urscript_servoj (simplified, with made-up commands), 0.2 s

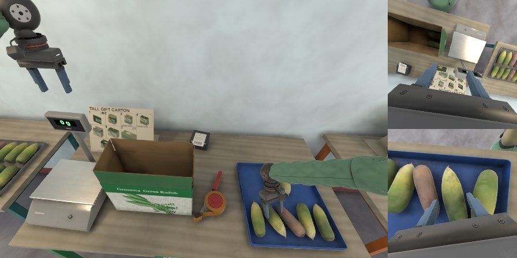R joints 67 72 -120 84 93 -70 8, 453 -710 61, -53 -3 -85, -5 100 0, 67. L joints 91 27 -81 87 93 -103 40, 851 55 618, -7 3 -100, 34 94 0, 70. Torso joints 920. Base. Camera 235 -224 915, 70 -23 -68, -29 -96 2
right: servoj([1.1775, 1.2574, -2.0867, 1.4646, 1.6306, -1.2162, 0.1481])
right: rq_move(101)
left: servoj([1.5962, 0.4794, -1.4128, 1.5105, 1.6217, -1.7892, 0.6956])
left: rq_move(92)
set_torso([0.920])
set_base([0.000, 0.000, 0.0000])

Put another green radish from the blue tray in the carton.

right: servoj([1.1324, 1.2431, -2.0869, 1.4469, 1.6301, -1.1705, 0.1473])
left: servoj([1.5959, 0.4801, -1.4128, 1.5103, 1.6216, -1.7889, 0.6948])
set_base([0.000, 0.000, -0.0003])
